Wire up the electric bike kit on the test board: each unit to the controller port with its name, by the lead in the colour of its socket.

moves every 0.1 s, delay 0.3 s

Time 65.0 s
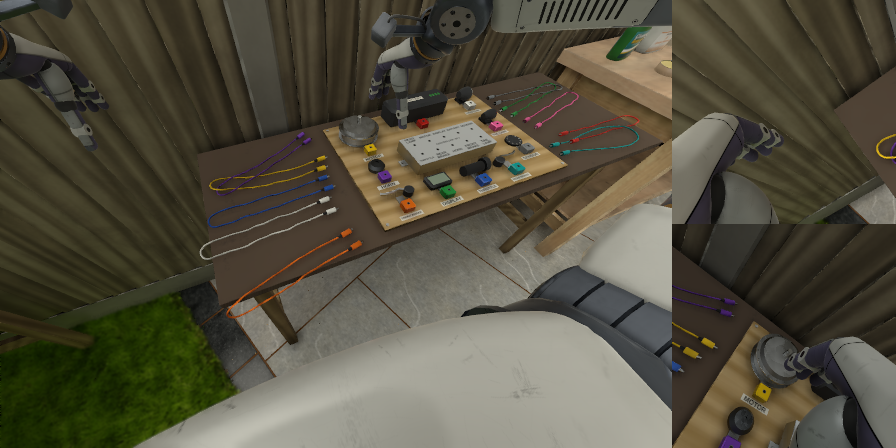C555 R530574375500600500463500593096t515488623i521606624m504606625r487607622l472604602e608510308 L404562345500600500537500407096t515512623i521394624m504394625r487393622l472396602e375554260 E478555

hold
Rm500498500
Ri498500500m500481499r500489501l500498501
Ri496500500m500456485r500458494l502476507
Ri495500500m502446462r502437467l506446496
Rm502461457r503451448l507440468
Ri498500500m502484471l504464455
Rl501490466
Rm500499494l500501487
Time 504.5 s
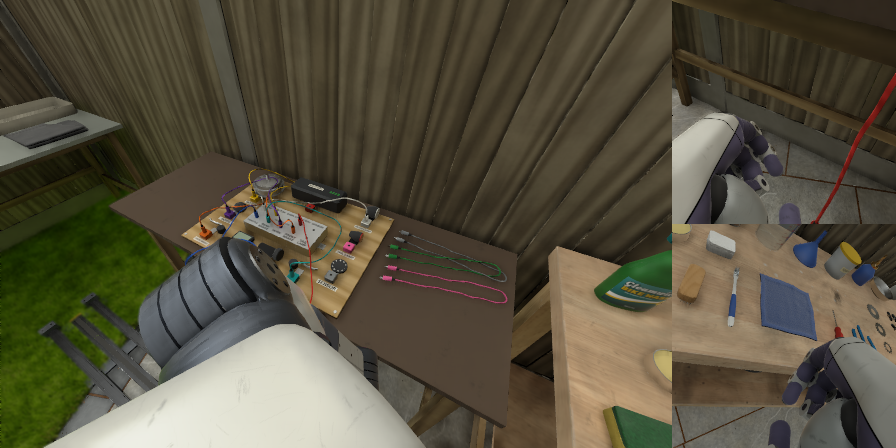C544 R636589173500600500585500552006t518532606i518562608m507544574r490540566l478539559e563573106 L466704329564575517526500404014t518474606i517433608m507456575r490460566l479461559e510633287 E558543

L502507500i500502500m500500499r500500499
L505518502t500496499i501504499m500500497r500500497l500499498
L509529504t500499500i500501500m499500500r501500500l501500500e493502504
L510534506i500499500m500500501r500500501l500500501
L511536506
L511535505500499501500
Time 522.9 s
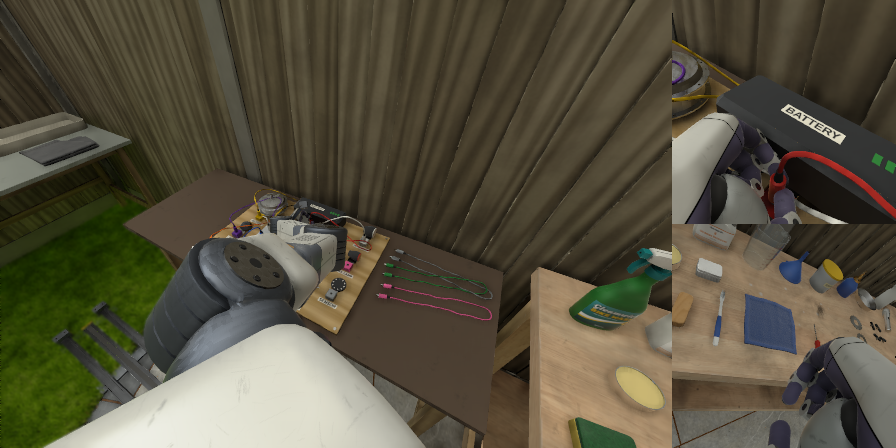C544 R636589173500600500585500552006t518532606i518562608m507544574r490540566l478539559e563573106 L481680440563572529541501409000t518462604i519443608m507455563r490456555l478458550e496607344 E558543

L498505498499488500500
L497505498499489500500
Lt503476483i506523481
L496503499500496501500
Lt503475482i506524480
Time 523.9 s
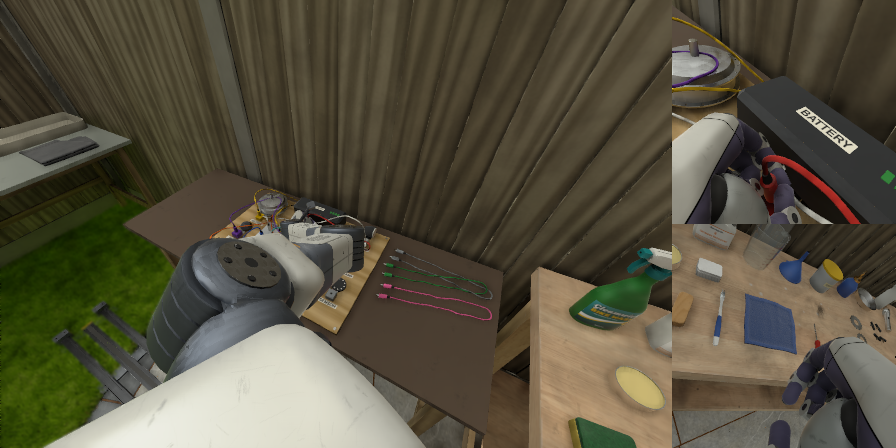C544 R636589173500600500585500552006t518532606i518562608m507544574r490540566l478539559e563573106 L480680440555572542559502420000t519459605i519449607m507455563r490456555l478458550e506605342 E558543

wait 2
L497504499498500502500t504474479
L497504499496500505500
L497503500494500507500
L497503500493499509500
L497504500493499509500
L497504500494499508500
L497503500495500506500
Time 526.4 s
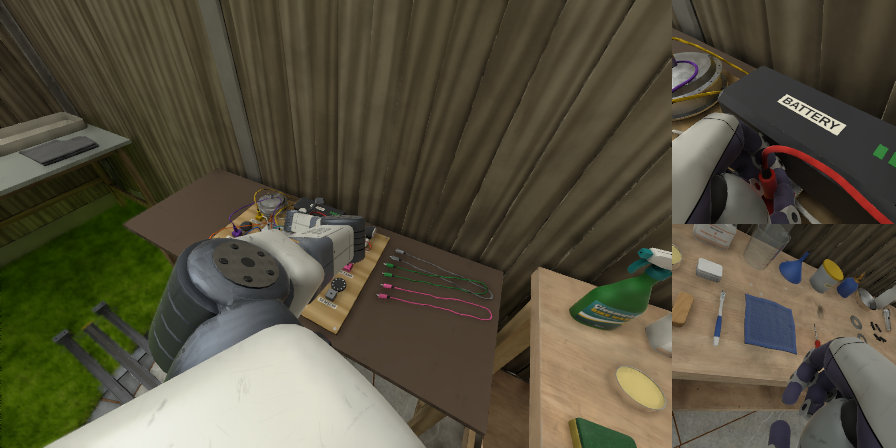C544 R636589173500600500585500552006t518532606i518562608m507544574r490540566l478539559e563573106 L481682440545586526550501413000t519458605i519449607m507455562r490456555l478458550e506601345 E558543

L495503499500489501500
hold
hold
hold
hold
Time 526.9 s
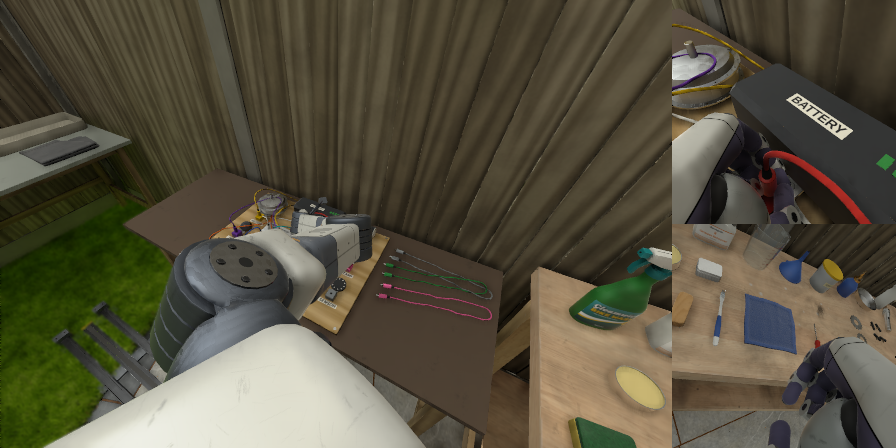C544 R636589173500600500585500552006t518532606i518562608m507544574r490540566l478539559e563573106 L481683440540585534563502422000t519458605i519449608m507455562r490456555l478458550e510599345 E558543

hold
L496501500501500497500
L498500500502500494500
L499499501504500493500i507526476
L500499501505501493500t504474478
L500496500505503493500
L499494499504505494500
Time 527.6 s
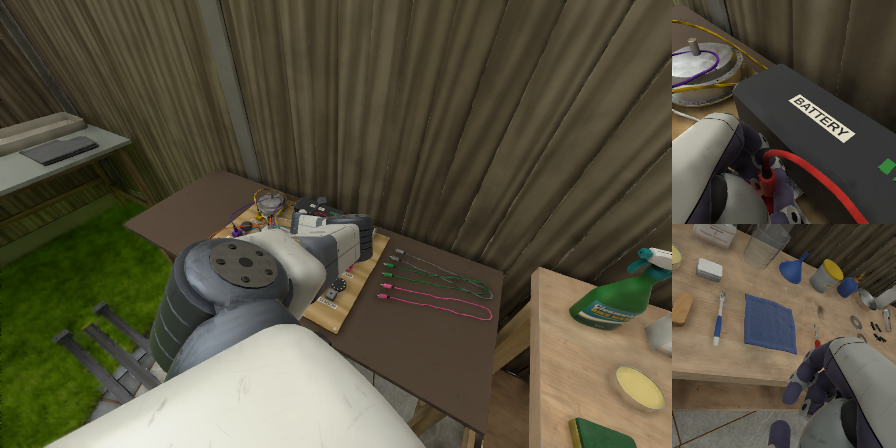C544 R636589173500600500585500552006t518532606i518562608m507544574r490540566l478539559e563573106 L482683440543583535563500422000t519458605i519449608m507455562r490456555l478458550e509600344 E558543

L499492500503506496500t504475479i507525477
L500492500502507498500t503478483i506522481m500500499
L500494500502506499500t503480485i505521483
L500496500501504499500
Lt503479484i505521482
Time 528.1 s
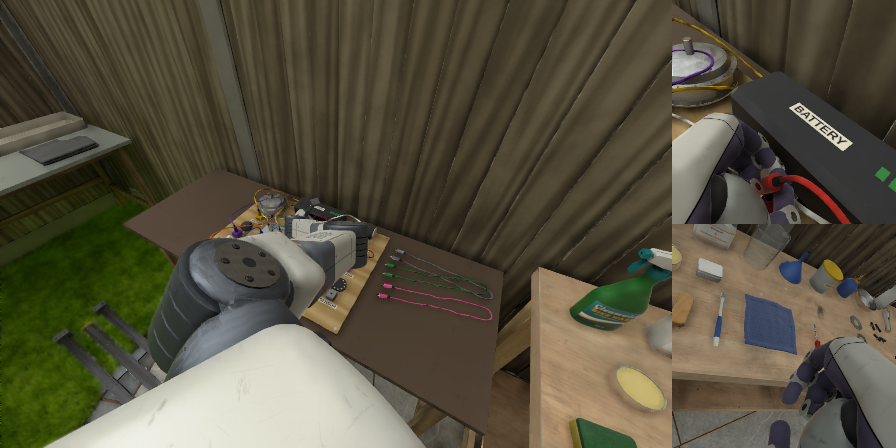C544 R636589173500600500585500552006t518532606i518562608m507544574r490540566l478539559e563573106 L482680441553576538559499419000t519458606i519449608m507455563r490456555l478458550e507603343 E558543

L500499500i505522481
Lt503478483m500500501
Lt503477482i506522480
Lt504475479i506524477
Lt504473477i507526475
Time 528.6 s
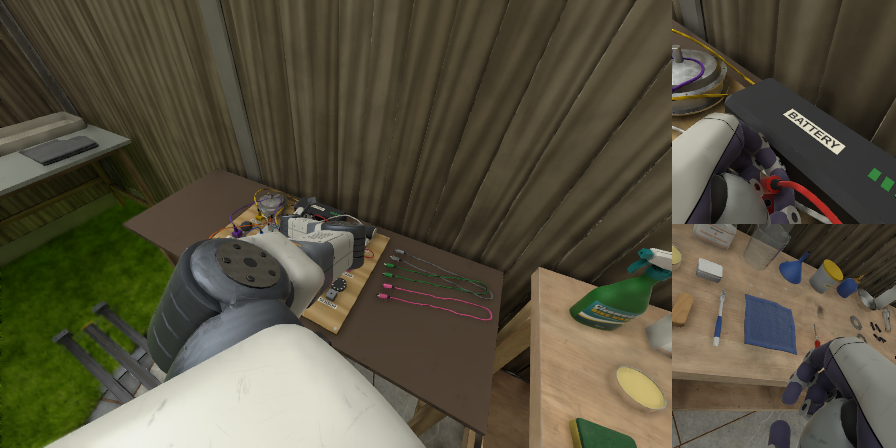C544 R636589173500600500585500552006t518532606i518562608m507544574r490540566l478539559e563573106 L482678440556575535554500416000t519458606i519449608m507455562r490456555l478458550e506603343 E558543

hold
hold
hold
Li507526474
hold
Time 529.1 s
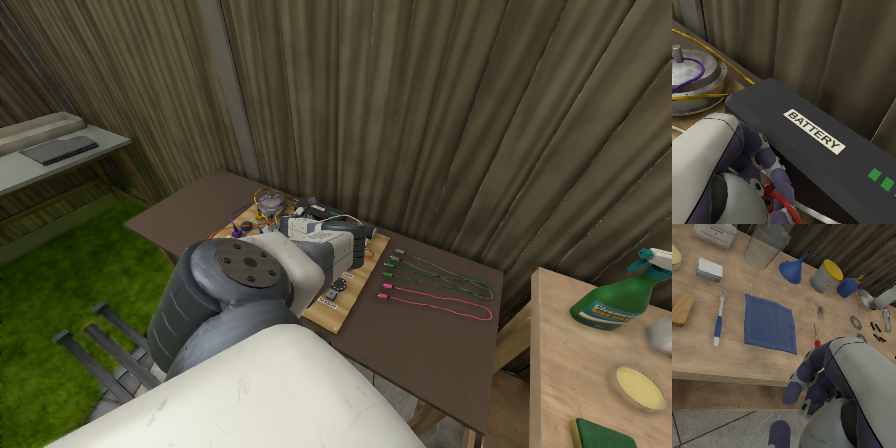C544 R636589173500600500585500552006t518532606i518562608m507544574r490540566l478539559e563573106 L482678440556575535554500416000t518457606i519449608m507455563r490456555l478458550e506603343 E558543

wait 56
Le499512491
Le498515488
hold
hold
hold
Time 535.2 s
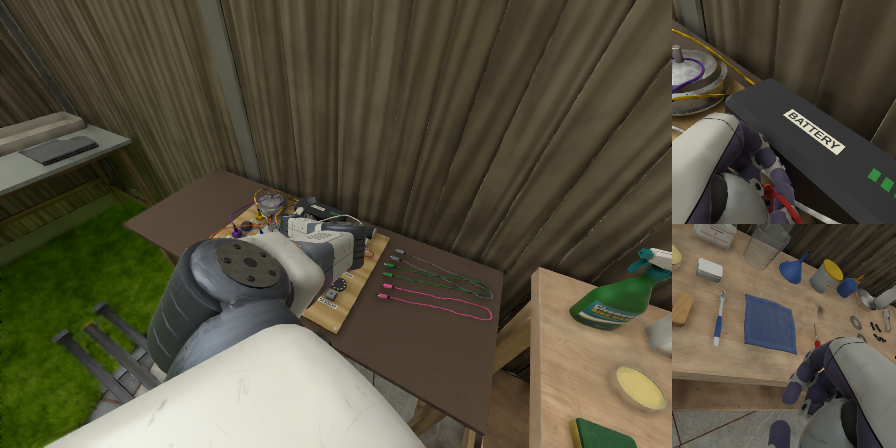C544 R636589173500600500585500552006t518532606i518562608m507544574r490540566l478539559e563573106 L482678441556575536554500416000t518457606i519449608m507455563r490456555l478458550e506605342 E558543

hold
hold
hold
hold
hold
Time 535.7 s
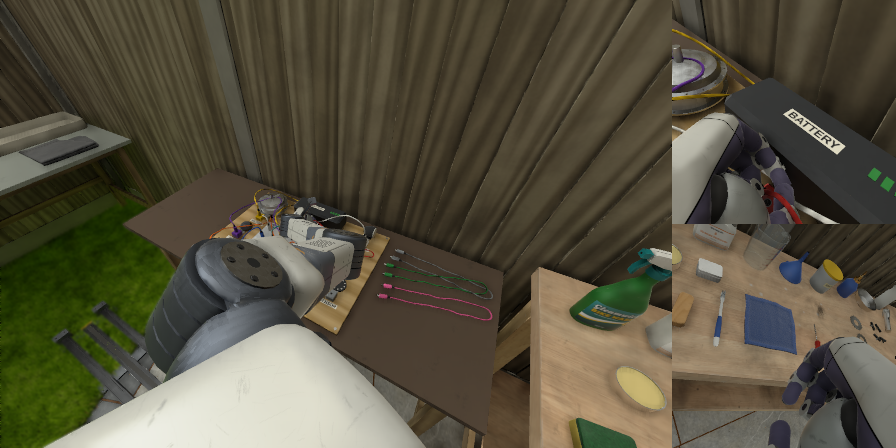C544 R636589173500600500585500552006t518532606i518562608m507544574r490540566l478539559e563573106 L482678440556575535554500416000t518457606i519449608m507455563r490456555l478458550e506607340 E558543

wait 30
Le499504497
Le495514489
Le491523482
Le486527479
Le483525479
Le479524480
Le476522481
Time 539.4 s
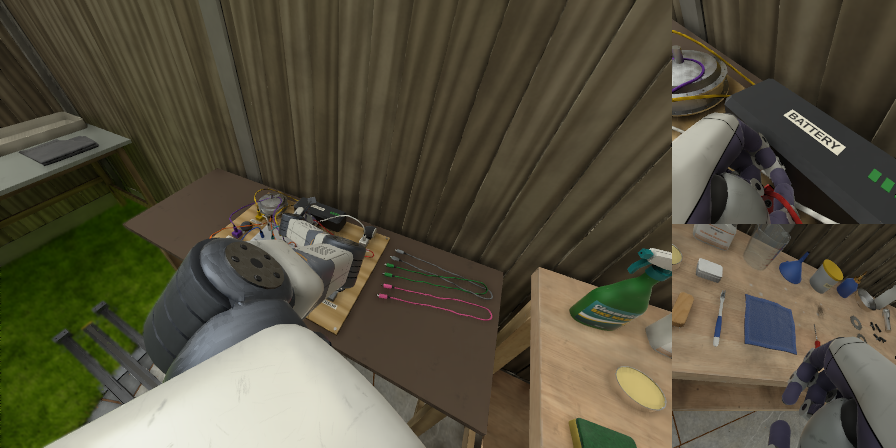C544 R636589173500600500585500552006t518532606i518562608m507544574r490540566l478539559e563573105 L482678440556575535554500416000t518457606i519449608m507455563r490456555l478458550e504612336 E558543

Le473520483
Le471517485
Le469514487
Le467511489
L500500500e466508491
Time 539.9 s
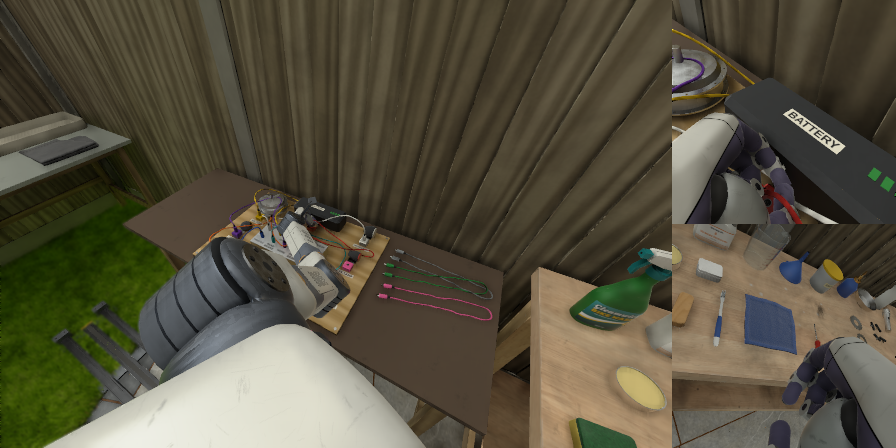C544 R636589173500600500585500552006t518532606i518562608m507544574r490540566l478539559e563573106 L482678440555575535554500416000t518457606i519449608m507455563r490456555l478458550e494623327 E558543

Le465505492
R500500500 Le464503495
Le464500497
Le465497499
L501494498e473497498
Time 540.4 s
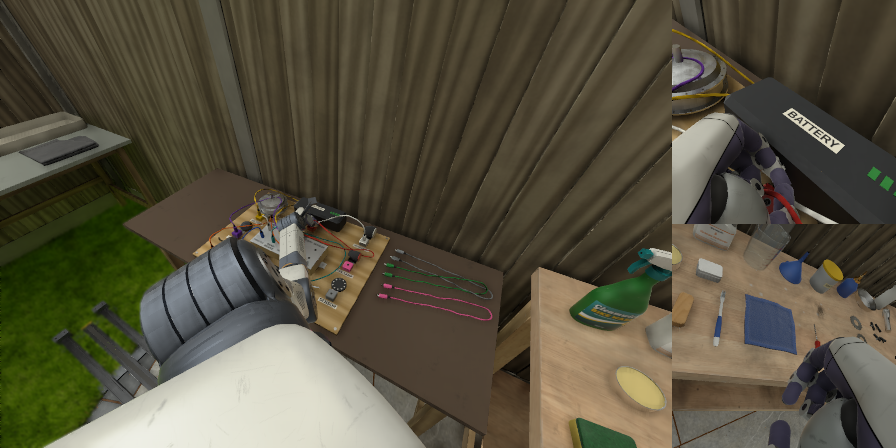C544 R636589173500600500585500552006t518532606i518562608m507544574r490540566l478539559e563573106 L482678440555575536554500416000t518457606i519449608m507455563r490456555l478458550e478628322 E558543

L503486496e486501495
L504478496
L505476495
L506475494
L507475491499501501500
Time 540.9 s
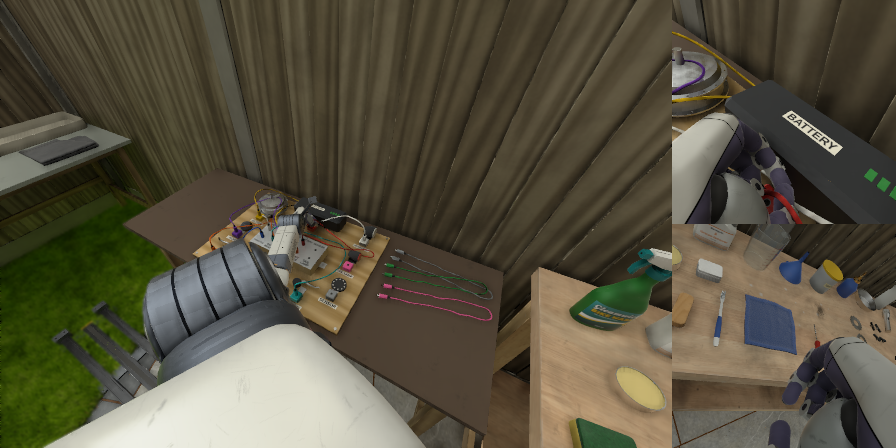C544 R636589173500600500585500552006t518532606i518562608m507544574r490540566l478539559e563573105 L483676440555575536554500416000t518457606i519449608m507455563r490456555l478458550e464628320 E558543

L508474486
L511475481
L514477476
L516477474
L516478472
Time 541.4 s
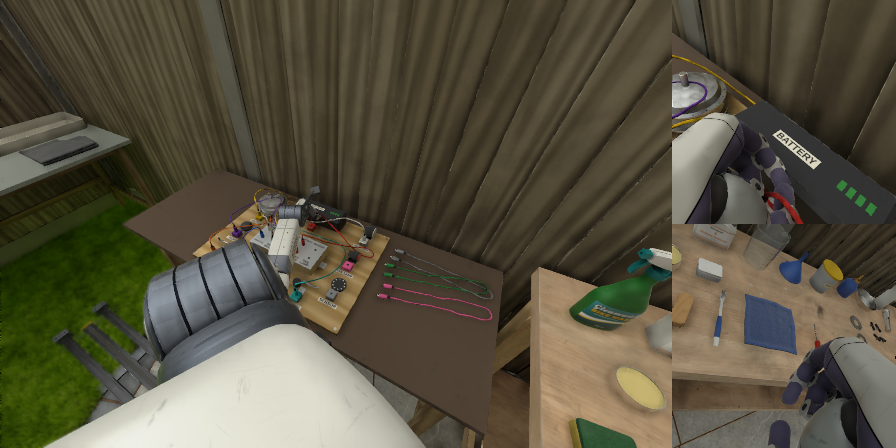C544 R636589173500600500585500552006t518532606i518562608m507544574r490540566l478539559e563573105 L485664436555576535554500416000t518457606i519449608m507455563r490456555l478458550e464630315 E558543

L516480472
L517481471
L518483470e496506479
L519486467e483503480
L519490466e475501481
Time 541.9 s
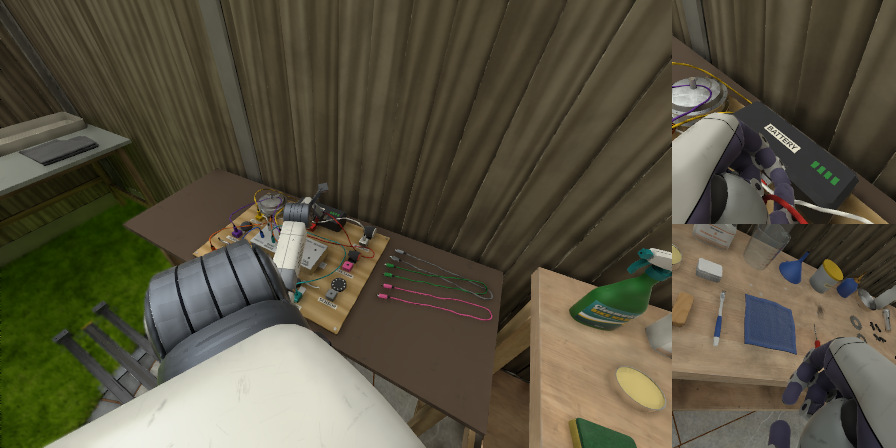C544 R636589173500600500585500552006t518532606i518562608m507544574r490540566l478539559e563573106 L493653423555576535554500416000t518457606i519449608m507455563r490456555l478458550e468635305 E558543

L521493464e475499481
L521497463499501500500e475498483
L522500463499501501500e476496484
L522502463e476495486
L523503463499501501500e477494489
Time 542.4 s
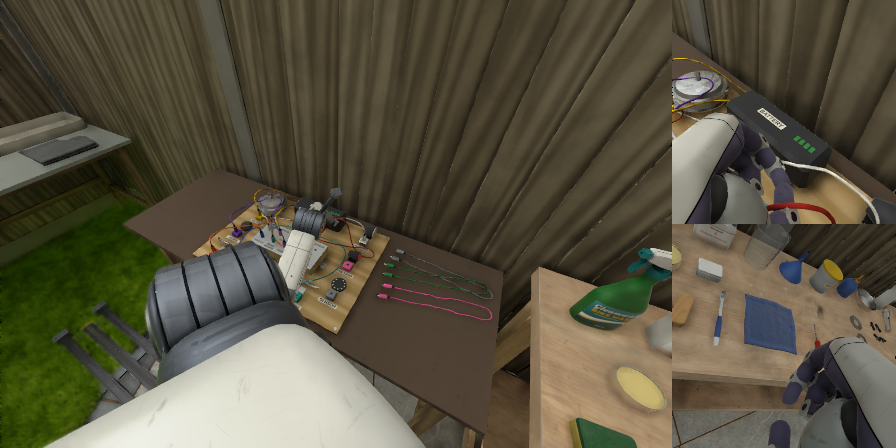C544 R636589173500600500585500552006t518532606i518562608m507544574r490540566l478539559e563573106 L502646407555576535554500416000t518457606i519449608m507455563r490456555l478458550e461636295 E558543

L522504463e478494491
L521504463499502501500e485496490
L522504462e488497490
L522504462e493499490
L523503462499501500500e492498495
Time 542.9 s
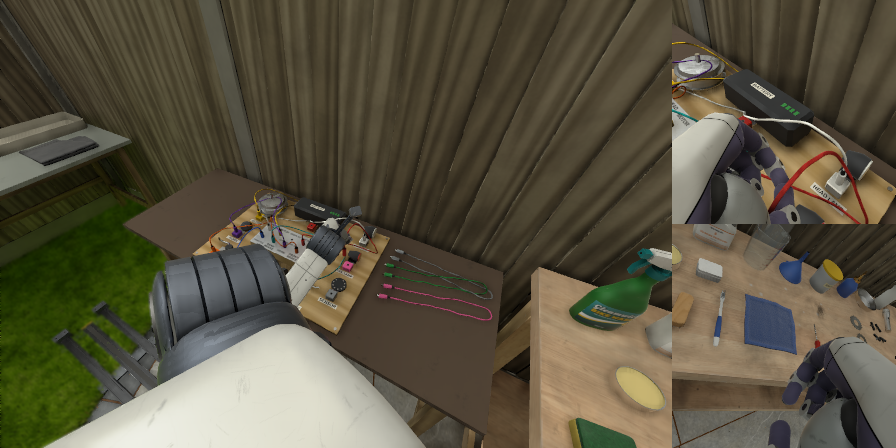C544 R636589173500600500585500552006t518532606i518562608m507544574r490540566l478539559e563573106 L513647388554577534553500415000t518457606i519449608m507455563r490456555l478458550e450635288 E558543

L522505463499501501500e495499495
L521506466499501501500e495498499
L520509468e499499497
L519512471e501500496
L518515473e500500500
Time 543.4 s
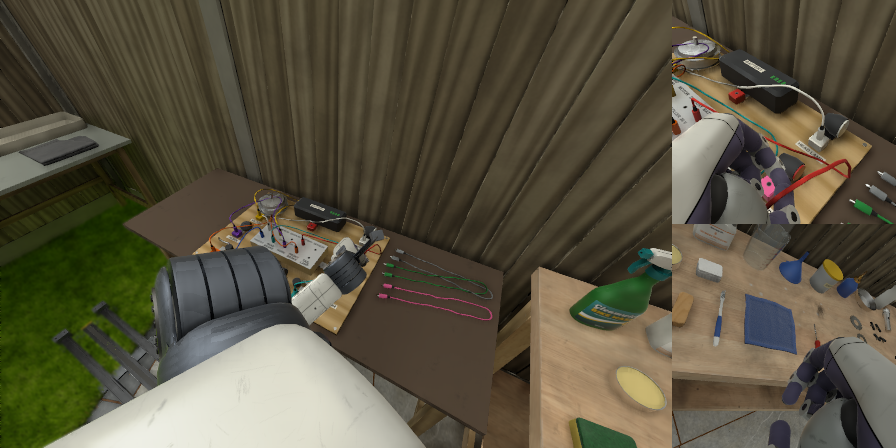C544 R636589173500600500585500552006t518532606i518562608m507544574r490540566l478539559e563573106 L523649369554578532552500414000t518457606i519449608m507455563r490456555l478458550e446633284 E558543

L517517475500501501500e502501499
L516518478e503501500
L515519481e503501502
L514520483e503501503
L513521484e505502498
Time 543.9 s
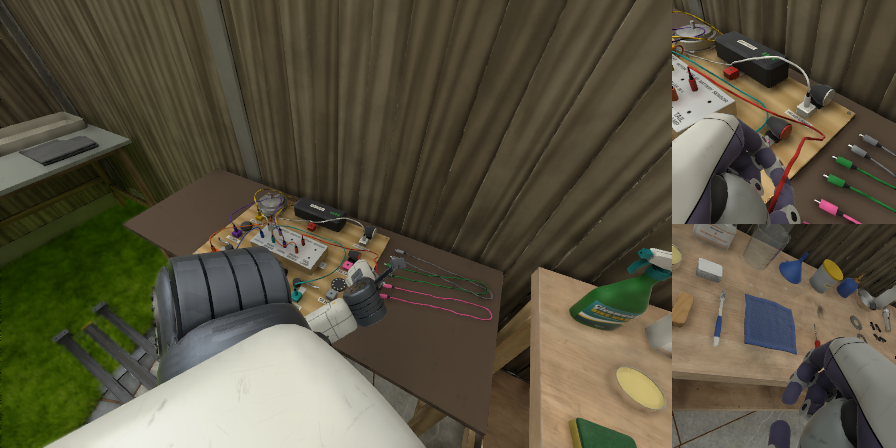C544 R636589173500600500585500552006t518532606i518562608m507544574r490540566l478539559e563573106 L532655355553579532551500414000t518457606i519449608m507455563r490456555l478458550e446633283 E558543

L513521485e507503498
L513521485e506502504
L512520486e505502506
L511519486499500500500e507502501
L508513490
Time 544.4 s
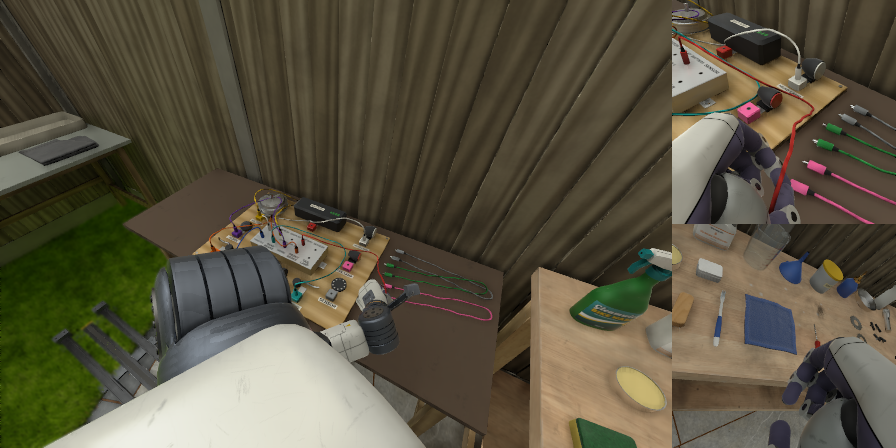C544 R636589173500600500585500552006t518532606i518562608m507544574r490540566l478539559e563573105 L539665346553579532551501414000t518457606i519449608m507455563r490456555l478458550e448634282 E558543

L505506495
hold
L500500500
hold
hold
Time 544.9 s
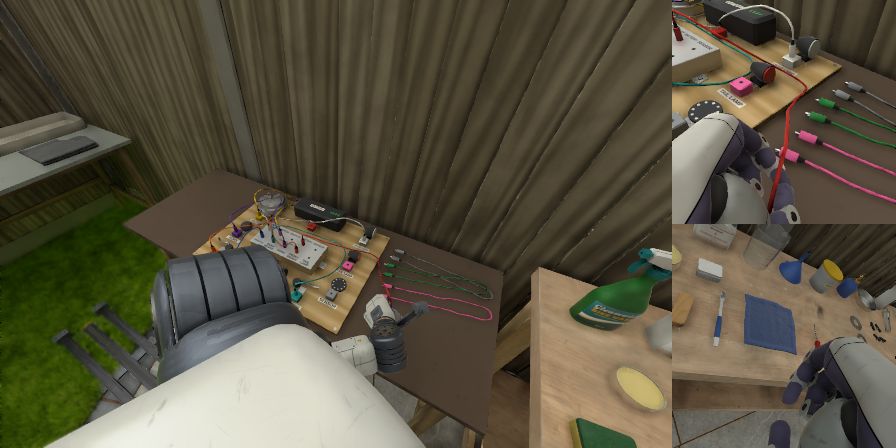C544 R636589173500600500585500552006t518532606i518562608m507544574r490540566l478539559e563573106 L544672341553579531551500414000t518457606i519449608m507455563r490456555l478458550e451635283 E558543

hold
hold
L500501500
L502508500e500500507
L504515501e502500509
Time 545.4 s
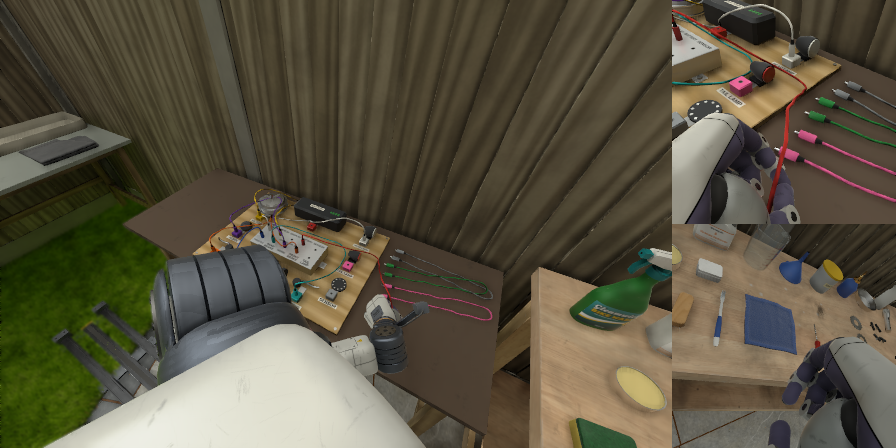C544 R636589173500600500585500552006t518532606i518562608m507544574r490540566l478539559e563573106 L544672341553579531551500414000t518457606i519449608m507455563r490456555l478458550e451635283 E558543

L506519501e505501508
L506519501e506501508
L506519501e506501508
L506519501e507502505
L506518501
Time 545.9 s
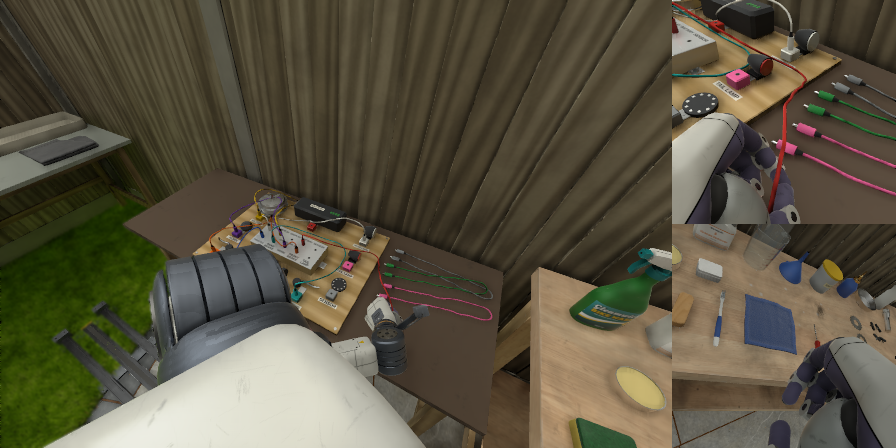C544 R636589173500600500585500552006t518532606i518562608m507544574r490540566l478539559e563573105 L545677341553579531551500414000t518457606i519449608m507455563r490456555l478458550e452635285 E558543

L505517501
L503511501
L502505500
hold
hold
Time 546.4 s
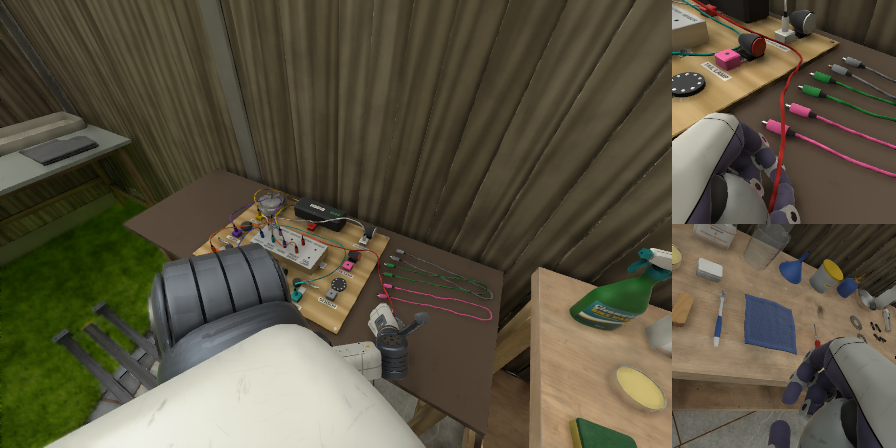C544 R636589173500600500585500552006t518532606i518562608m507544574r490540566l478539559e563573106 L548686341553579531551500414000t518457606i519449608m507455563r490456555l478458550e456636287 E558543

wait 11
Lt504475478i506525476r500500501l500500501
Lt502487490i503512488m500501503r500501502l500500502
Lt499510500i499489498m500501504r500502506l501502507
Lt497524501i497475499m500501507l501502507
Lt496525503i497476501l501502505
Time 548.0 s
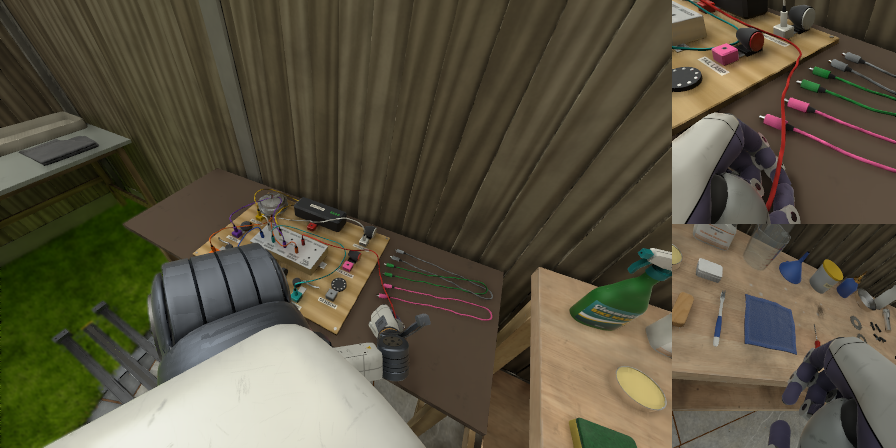C544 R636589173500600500585500552006t518532606i518562608m507544574r490540566l478539559e563573106 L549687341553579531551500414000t518457606i519449608m507455563r490456556l478458551e457636287 E558543

Lt498517502m499500506r500500502l500501503
Lt499506500m499500505r500500502
Lt501502499r500500502
Lt500501499m500500501r500500502
Lt501501500
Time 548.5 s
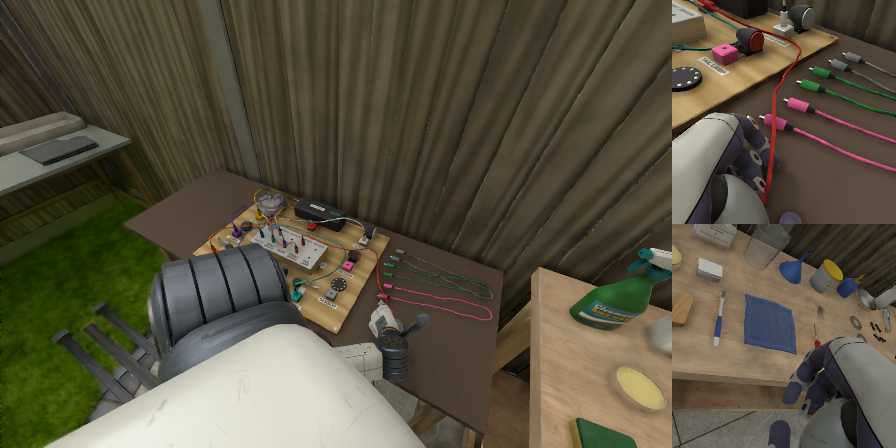C544 R636589173500600500585500552006t518532606i518562608m507544574r490540566l478539559e563573106 L549687341553579531551500414026t515481607i516424607m506457571r490459562l479461558e457636287 E558543

L499500500r500501501
L499500501r500501501
L497499503
L495498504
L492495504
L490490503
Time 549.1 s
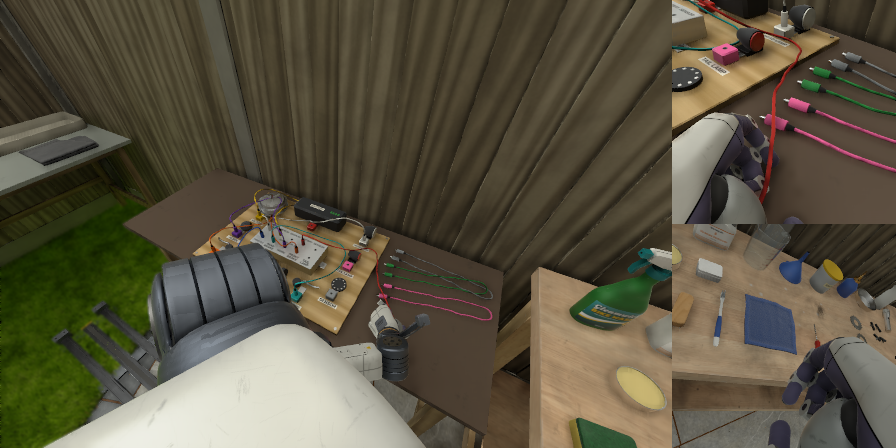C544 R636589173500600500585500552006t518532606i518562608m507544574r490540566l478539559e563573106 L548687342553579531551500414029t516484607i516423607m506457574r490459565l478461559e456636287 E558543

L488483502
L489475502e486495504
L492468502e489495505
L496461501e493497505
L499463500e497499503
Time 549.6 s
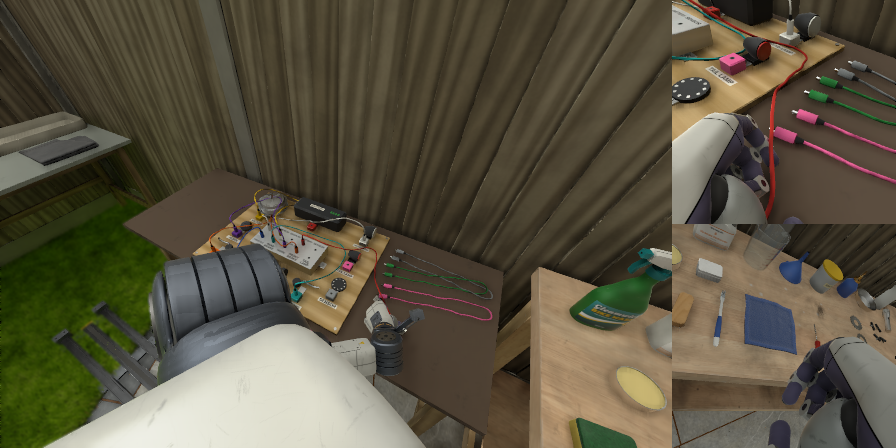C544 R636589173500600500585500552006t518532606i518562608m507544574r490540566l478539559e563573105 L545683343553579531551500414029t516484607i516423607m506457574r490460565l478461559e452635288 E558543

L501476500
hold
hold
hold
L500500500
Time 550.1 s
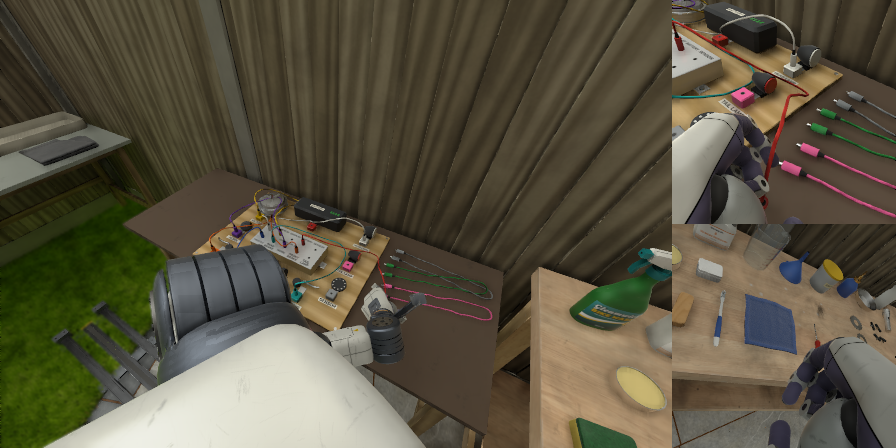C544 R636589173500600500585500552006t518532606i518562608m507544574r490540566l478539559e563573106 L543667344553579531551500414029t516484607i516423607m506457574r490460565l478461559e449634290 E558543

hold
hold
hold
hold
hold
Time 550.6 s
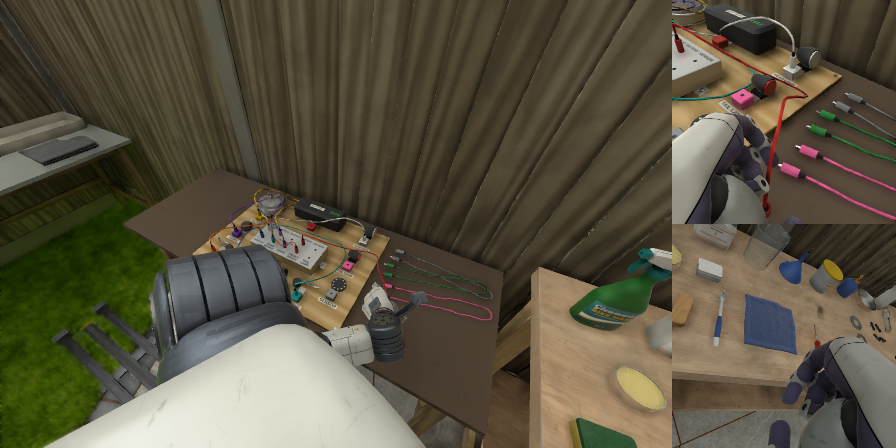C544 R636589173500600500585500552006t518532606i518562608m507544574r490540566l478539559e563573106 L543667344553579531551500414029t516484607i516423607m506457574r490460565l478461559e449634290 E558543

hold
hold
hold
hold
hold
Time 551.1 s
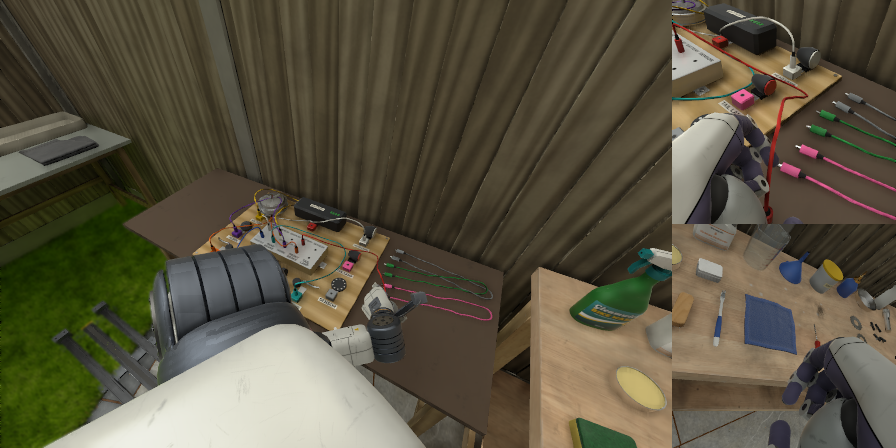C544 R636589173500600500585500552006t518532606i518562608m507544574r490540566l478539559e563573106 L543667344553579531551500414029t516484607i516423607m506457574r490460565l478461559e449634290 E558543

hold
hold
L503507499
L507515499
L509520499
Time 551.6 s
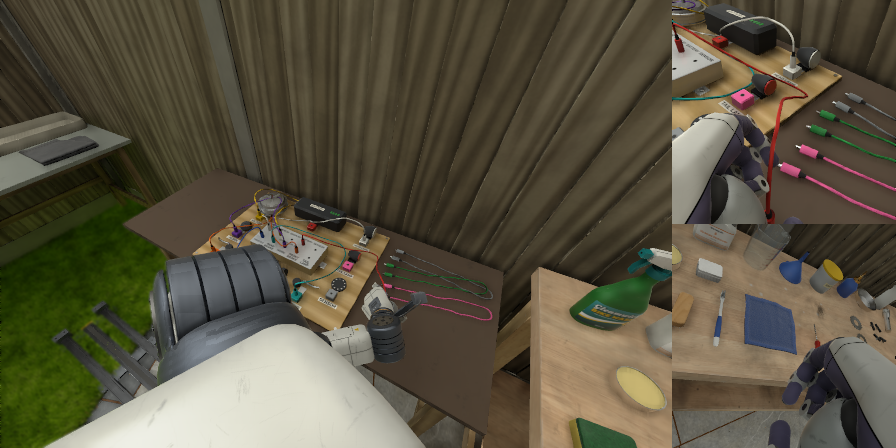C544 R636589173500600500585500552006t518532606i518562608m507544574r490540566l478539559e563573106 L543667344553579531551500414029t516484607i516423607m506457574r490460565l478461559e449634290 E558543

L509520499501500500500
L509520498
L509519498e509502501
L508518499
L507516500
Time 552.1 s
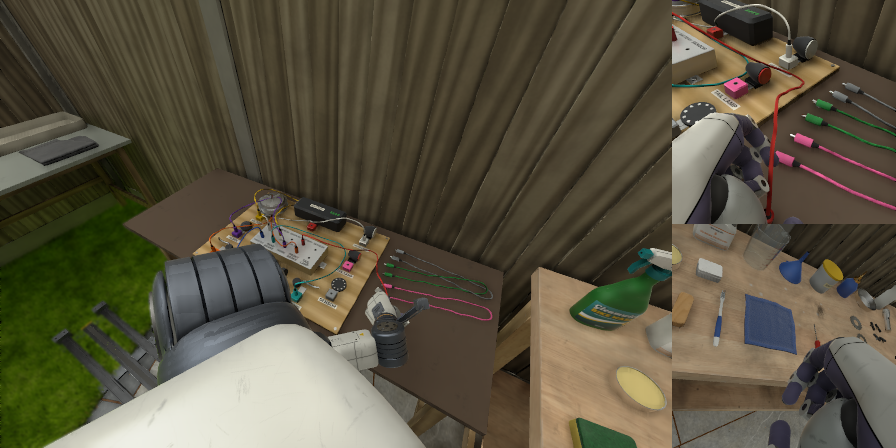C544 R636589173500600500585500552006t518532606i518562608m507544574r490540566l478539559e563573106 L546674343553579531551500414029t516484607i516423607m506457574r490460565l478461559e452635288 E558543

L505511499
hold
hold
hold
hold
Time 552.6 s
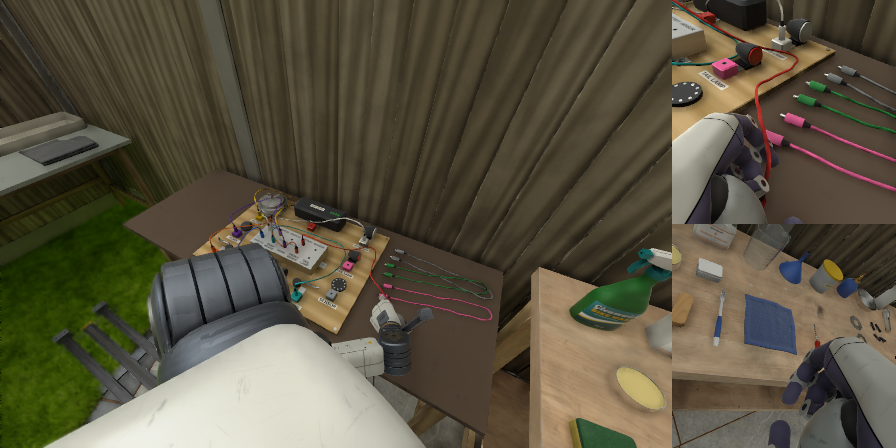C544 R636589173500600500585500552006t518532606i518562608m507544574r490540566l478539559e563573105 L549682343553579532551500414029t516484607i516423607m506457574r490460565l478461559e456636288 E558543

Lt499505508i499490513
Lt499512515i499486518
Lt500515515
Li500494504
Lt501504503i500497501
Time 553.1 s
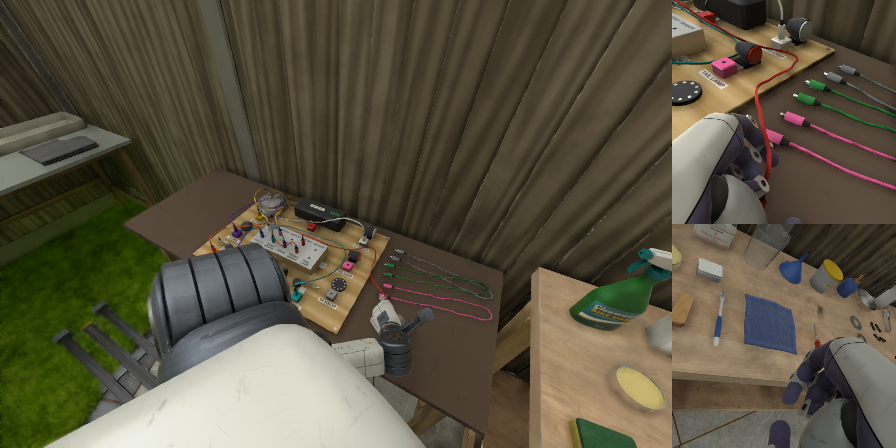C544 R636589173500600500585500552006t518532606i518562608m507544574r490540566l478539559e563573106 L549682343553579532551500414032t516485609i516420612m506457574r490460565l478461559e456636288 E558543

Lt500502500
Lt499501500
hold
hold
L499500501
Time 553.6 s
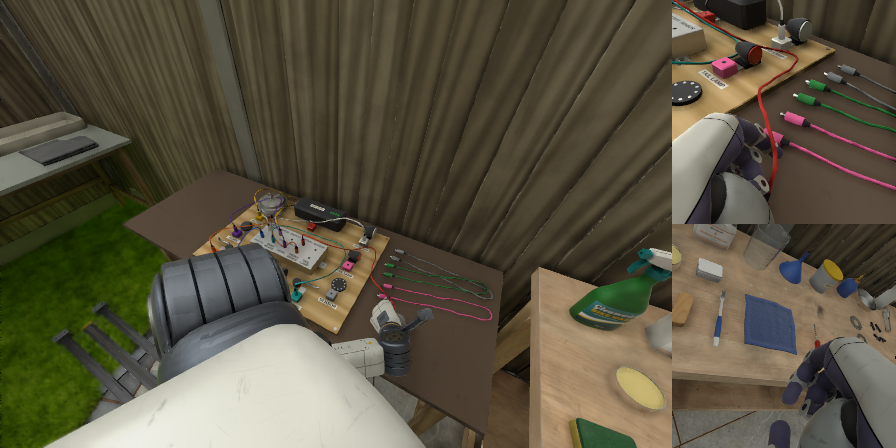C544 R636589173500600500585500552006t518532606i518562608m507544574r490540566l478539559e563573106 L549682343553579532551500414054t516500624i515406625m506457574r490460565l478461559e456636288 E558543

L498501502
L496501502
L495499502
L495497502
L496497502
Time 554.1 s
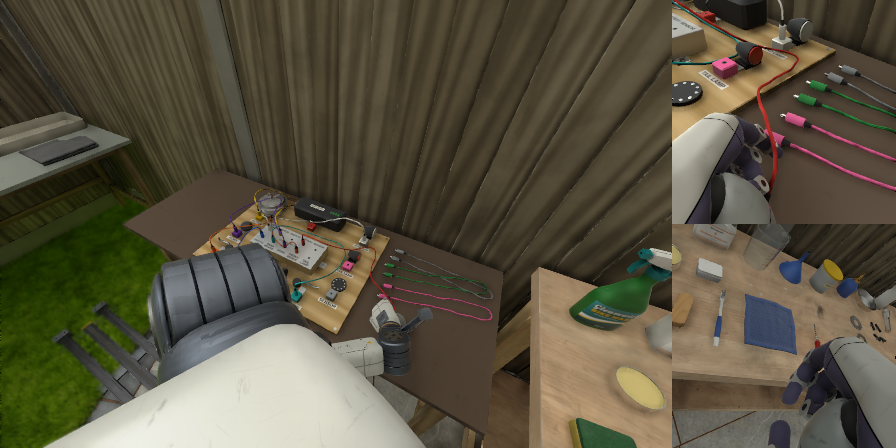C544 R636589173500600500585500552006t518532606i518562608m507544574r490540566l478539559e563573106 L549682343553579532551500414055t515501624i515406626m506457574r490460565l478461559e456636288 E558543

hold
hold
hold
L496502499
L492503499
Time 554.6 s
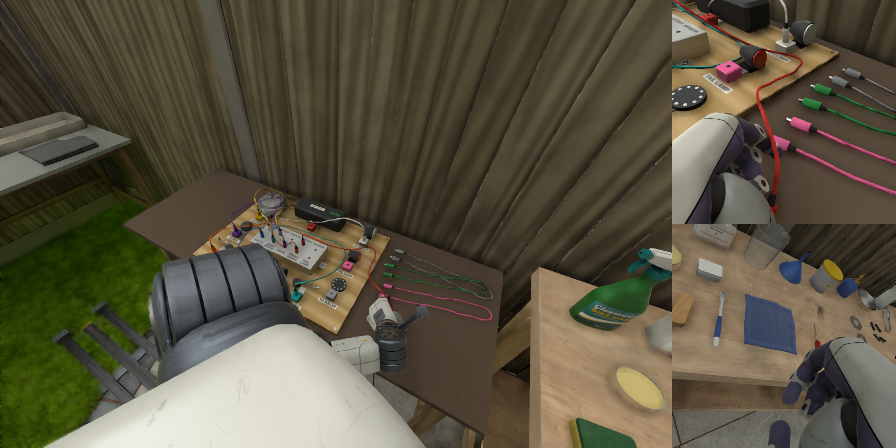C544 R636589173500600500585500552006t518532606i518562608m507544574r490540566l478539559e563573106 L547682344553579532551500414055t515501624i515406626m506457574r490460565l478461559e454636289 E558543

L487504498
L485503498
L484503498
L486502498
L490501498e489496502
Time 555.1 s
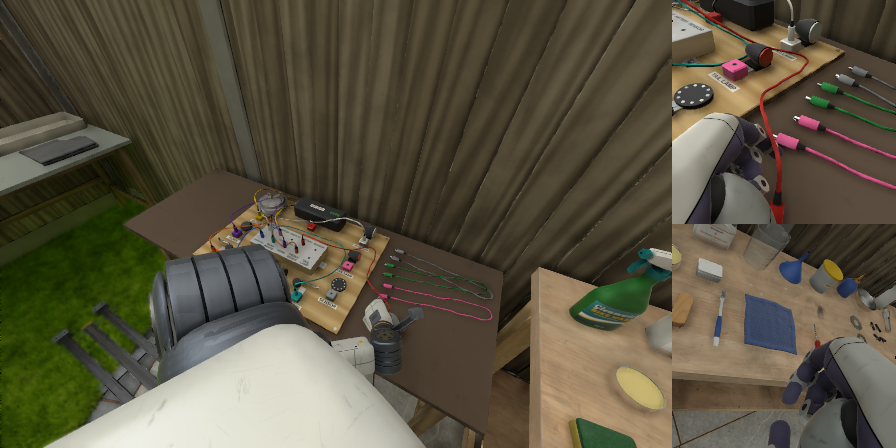C544 R636589173500600500585500552006t518532606i518562608m507544574r490540566l478539559e563573106 L544683343553579532551500414055t515501624i515406626m506457574r490460565l478461559e452635288 E558543

L494500499
L497500500
hold
hold
hold
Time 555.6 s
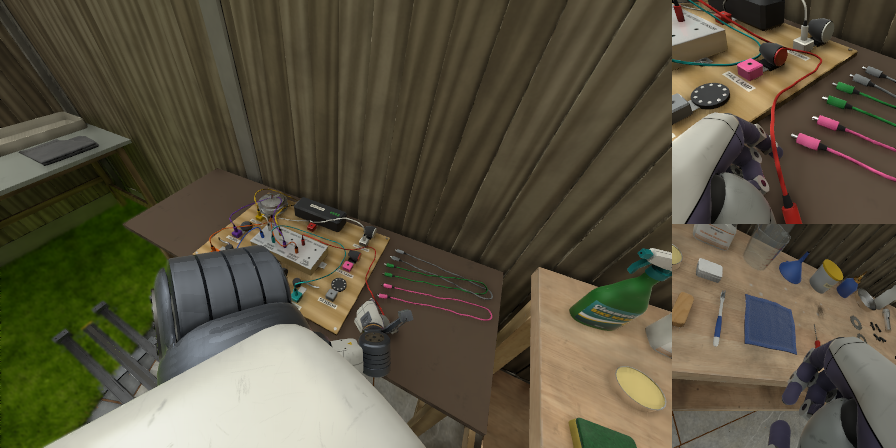C544 R636589173500600500585500552006t518532606i518562608m507544574r490540566l478539559e563573106 L538683343553579532551500414055t515501624i515406626m506457574r490460565l478461559e446633288 E558543

Le498498509
Le496495526
Le496492541
Le499489546
Le502487545
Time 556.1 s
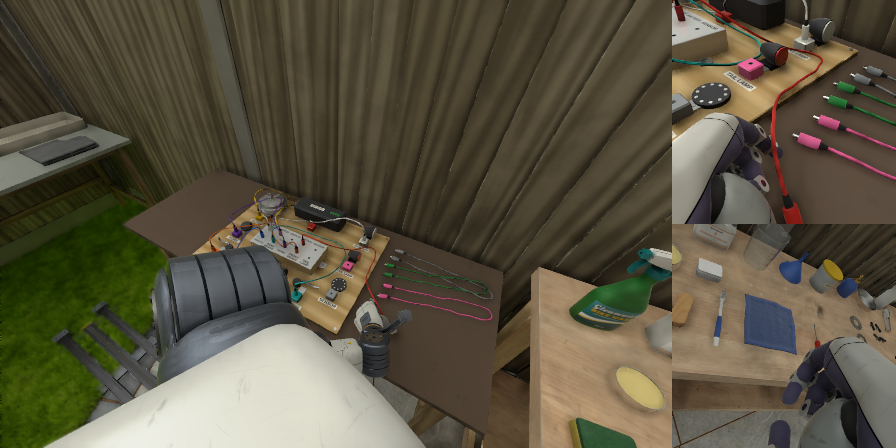C544 R636589173500600500585500552006t518532606i518562608m507544574r490540566l478539559e563573106 L538683343553579532551501414055t515501624i515406626m506457574r490460565l478461559e446633289 E558543

Le504486543
Le507486542
Le509486539
L501500500499500501500e512487535
L505499501496498506500e518494523
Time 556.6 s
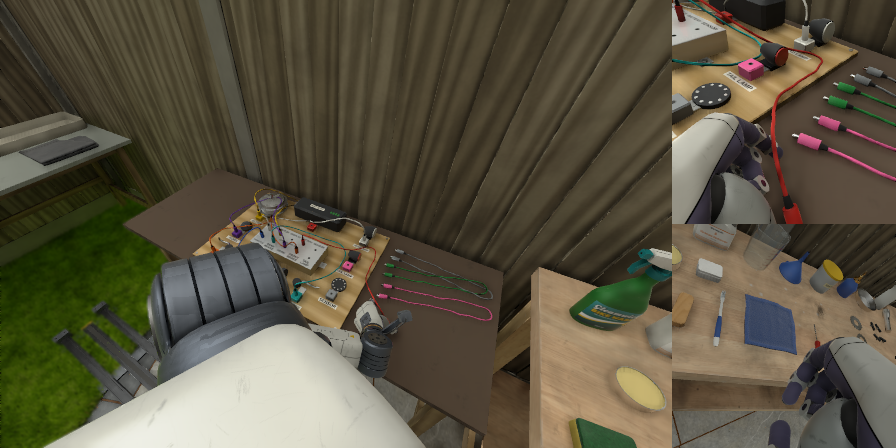C544 R636589173500600500585500552006t518532606i518562608m507544574r490540566l478539559e563573106 L538683343553578532551501414055t515501624i515406626m506457574r490460565l478461559e446628309 E558543

L511498501492496512500e525503509
L517499500489495516500e532510500
L519500500488494516500e537511498
L519501502488494517500
L518500503488494517500
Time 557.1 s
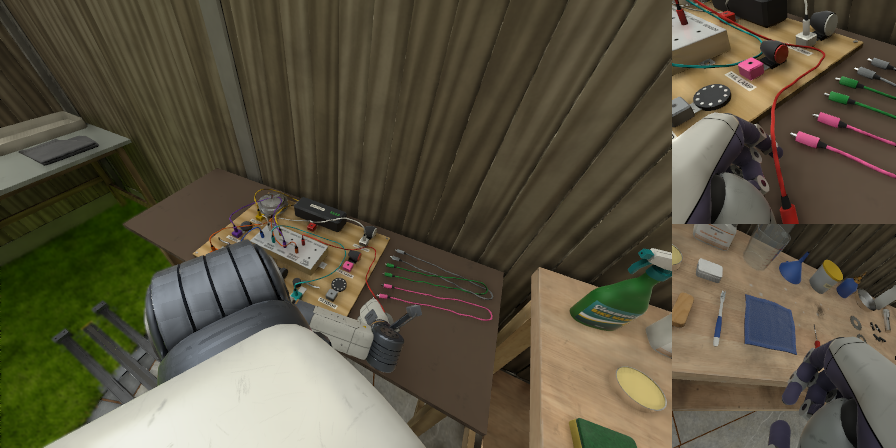C544 R636589173500600500585500552006t518532606i518562608m507544574r490540566l478539559e563573105 L541683343544585528554500416055t515501624i515406626m506457574r490460565l478461559e454624323 E558543

L516501503488494516500
L514500503487494516500
L510499503487494516500
L508497504487495515500e535494508
L506493503488495513500e532478531
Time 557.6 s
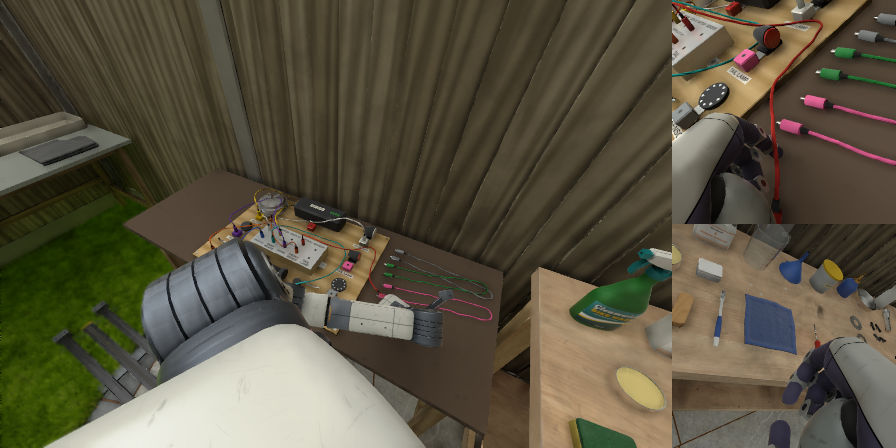C544 R636589173500600500585500552006t518532606i518562608m507544574r490540566l478539559e563573105 L548684343516598512562500422055t515501624i515406626m506457574r490460565l478461559e473628322 E558543

L503488504489496512500e530458553
L498481506490495511500e526448557
L494475506490495510500e521449548
L493469503492497508500e516451539
L494465502493499507500e512454532
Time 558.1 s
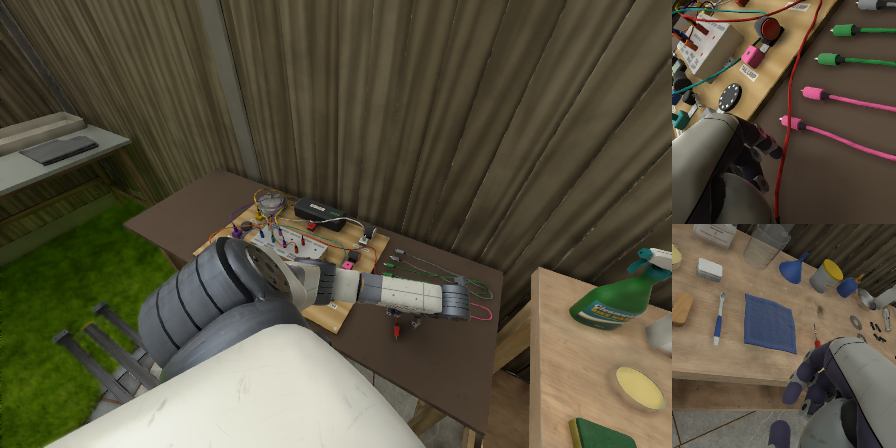C544 R636589173500600500585500552006t518532606i518562608m507544574r490540566l478539559e563573106 L550681344492599493568500427055t515501624i515406626m506457574r490460565l478461559e490621332 E558543

L496467501e509460524
L498473501497500503500e507469517
L499485500e503481510
hold
hold
